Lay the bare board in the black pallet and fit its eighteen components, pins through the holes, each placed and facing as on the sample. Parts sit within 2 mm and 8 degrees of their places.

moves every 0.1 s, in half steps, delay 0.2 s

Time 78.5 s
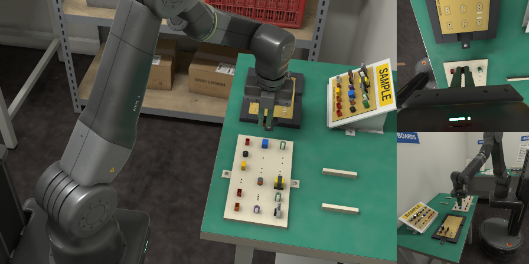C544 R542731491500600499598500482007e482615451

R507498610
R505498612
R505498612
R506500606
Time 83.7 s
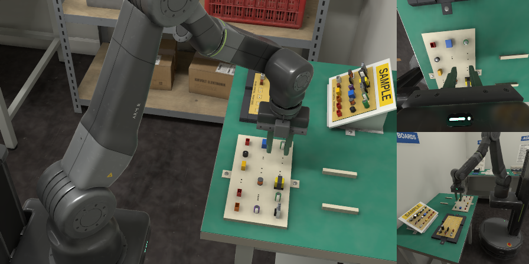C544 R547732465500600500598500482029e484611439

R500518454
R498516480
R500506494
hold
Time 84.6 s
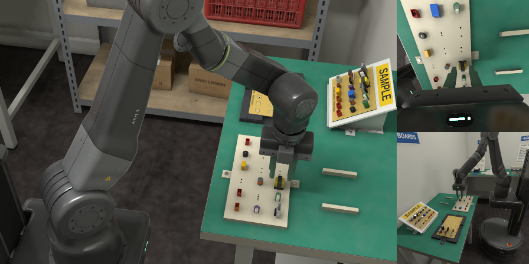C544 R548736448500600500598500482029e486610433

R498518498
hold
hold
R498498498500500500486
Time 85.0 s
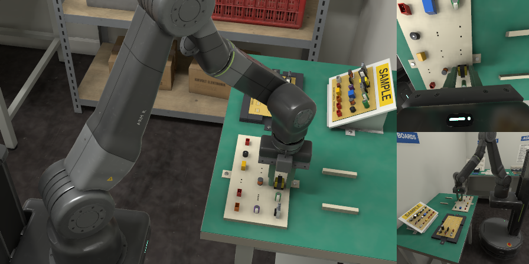C544 R548742448500600500598500482029e490612435

hold
hold
hold
hold
hold
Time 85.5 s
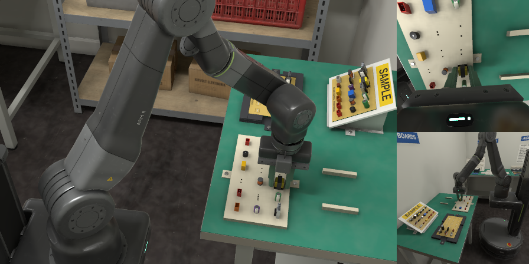C544 R548742448500600500598500482026e490612435

R500498500500500500494
hold
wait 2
R498472500
R499446508
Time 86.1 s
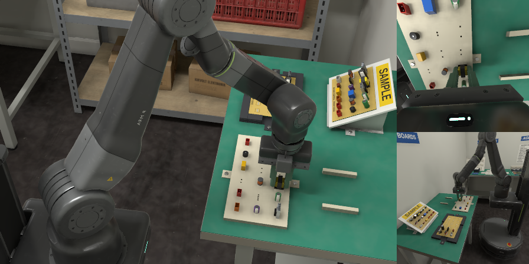C544 R548742448500600500598500482020e490612435

R505444542
R512460579
R516480601
R516492607
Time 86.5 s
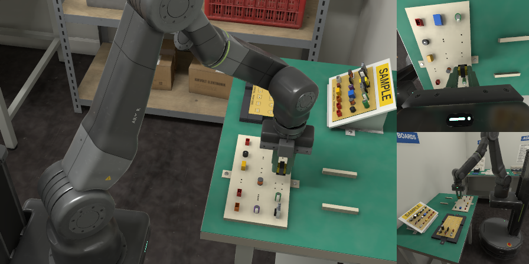C544 R549733454500600500598500482020e485610434

R516498609
R516498609
R516498609
R516498609
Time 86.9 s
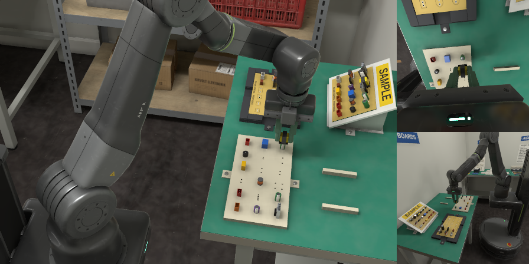C544 R553731478500600499598500482020e487614444

R517498609
R518498609
R516498607
R516498607
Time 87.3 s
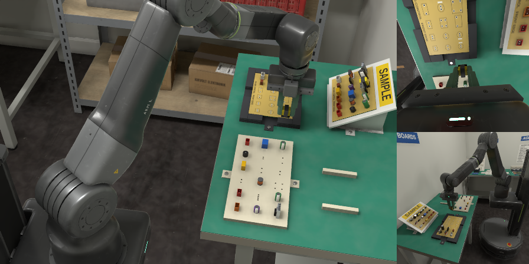C544 R557731502500600499598500482020e491622457

R516496605
R516500597
R509514567
R505526536
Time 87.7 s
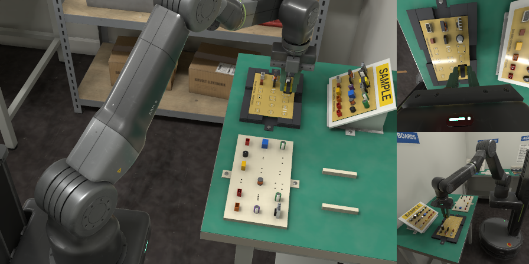C544 R561731525500600499598500482020e494634470

R501518512
hold
R498500498
hold
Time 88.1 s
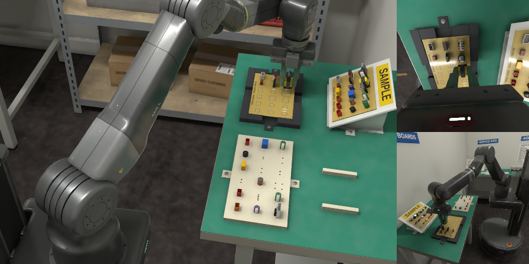C544 R562735532500600500598500482020e496642476

hold
hold
R498496498
hold
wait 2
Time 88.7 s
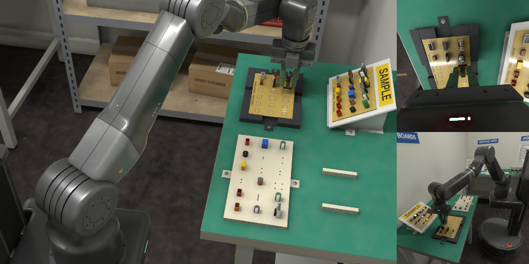C544 R562735532500600500598500482020e496642476

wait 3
R498508498
R498518498
R498520498
R498514498
R500510498
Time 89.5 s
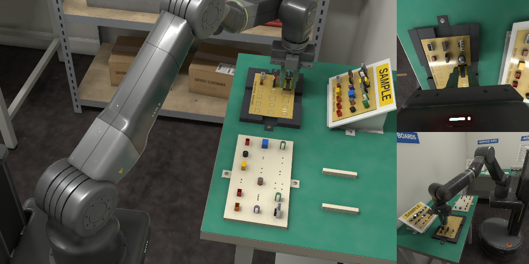C544 R562737532500600500598500482020e497643477

R500506498
R498506498
R498504498
R498502498
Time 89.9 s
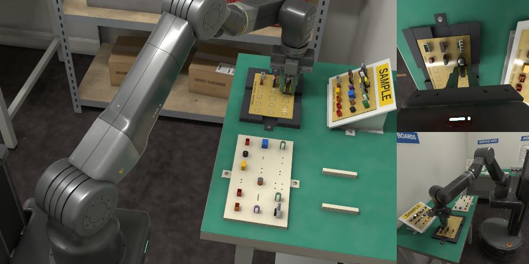C544 R562740532500600500598500482020e497644477

hold
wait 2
R498498500500500500510
R498498500500500500505
R498498498
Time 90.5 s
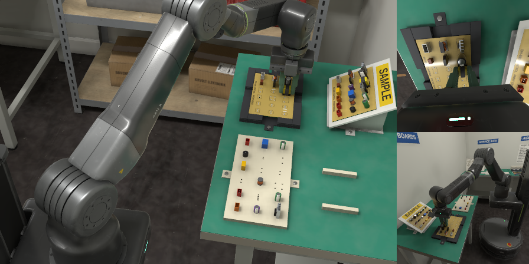C544 R562741532500600500598500482020e497644478

hold
hold
hold
hold
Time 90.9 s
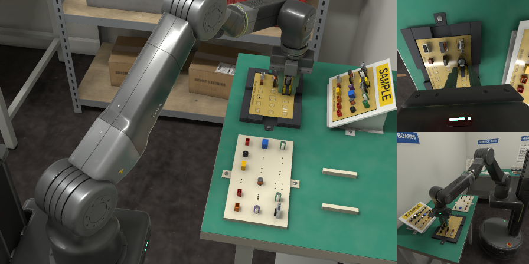C544 R562741532500600500598500482025e497644478

hold
R498472498
R495448492
R487448459
R478466423
R472482402
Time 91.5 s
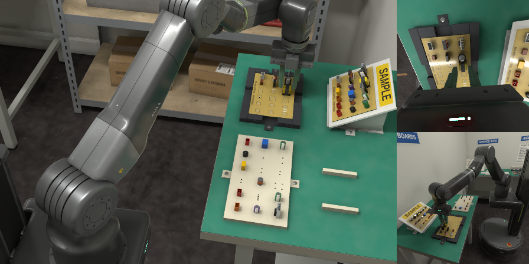C544 R562734531500600500598500482025e496641476

R470494396500500500496
R470498394
R470498394
R470498394
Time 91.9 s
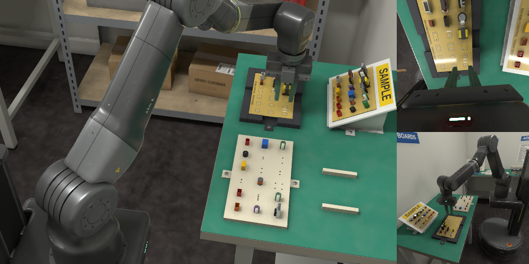C544 R556732510500600500598500482025e492628464

R470498394
R470498394
R470498396
R470498396
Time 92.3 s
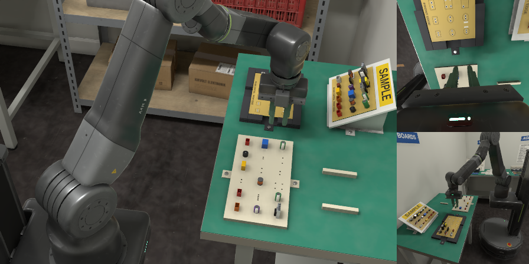C544 R550732488500600500598500482021e487617452

R470498394
R470498394
R470498396
R470500396
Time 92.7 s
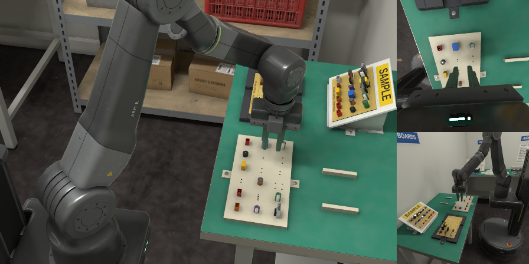C544 R543732465500600500598500482021e482610440

R470500394
R472498396
R472500404
R478510427
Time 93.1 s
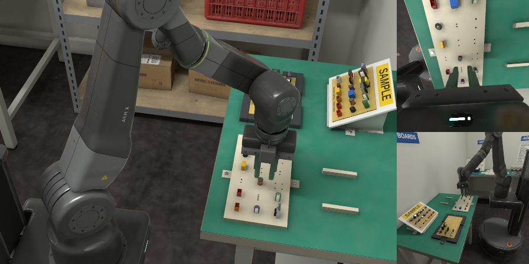C544 R537732443500600500598500482021e477605429

R486520455
R494516480
hold
hold
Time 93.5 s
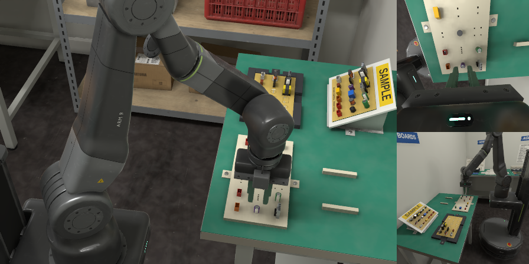C544 R533734430500600500598500482021e475604423

hold
hold
R500500500
hold
R500500500
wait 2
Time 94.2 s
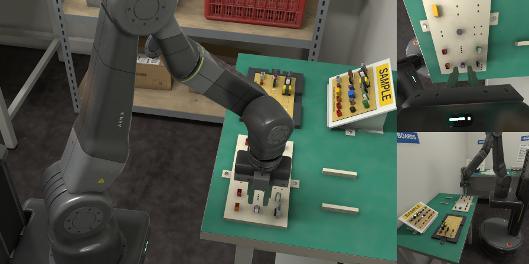C544 R533735430500600500598500482021e476604423

R500516500
R498532500
R498538498
R498534498
R500520498
hold
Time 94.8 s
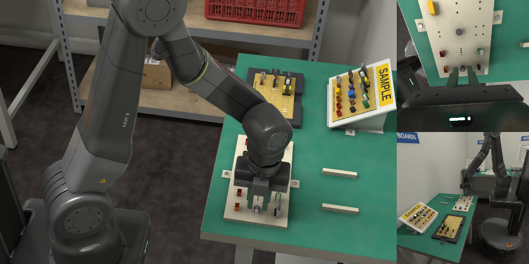C544 R533739430500600500598500482021e480606425

hold
R498498500500500500487
R498500500
hold
hold
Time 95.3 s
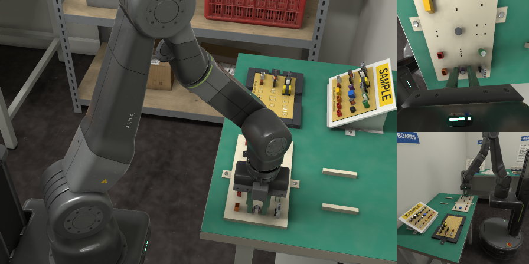C544 R533743430500600500598500482021e483607426

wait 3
R498498498500500500496
hold
hold
R500500500
R500494500
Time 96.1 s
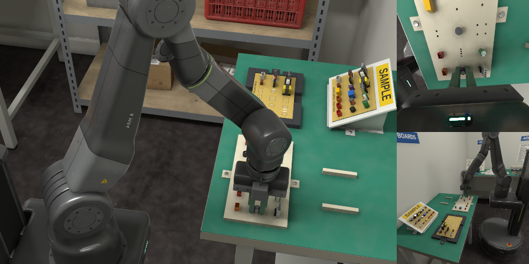C544 R533743430500600500598500482012e482607426

R500472500
R500448506502506500500
R505444538500534500500
R512456573500564500500
R518474599500584500500
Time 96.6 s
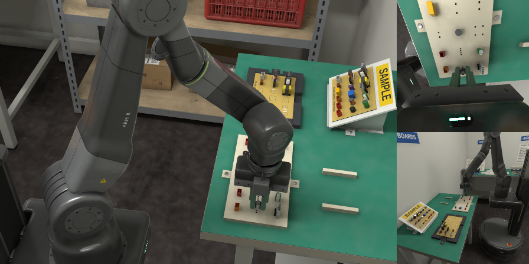C544 R534737430500600500598500481012e478605424

R518488607500592500500
R520496609502596500500
R520498609502596500500
R518498609502596500500
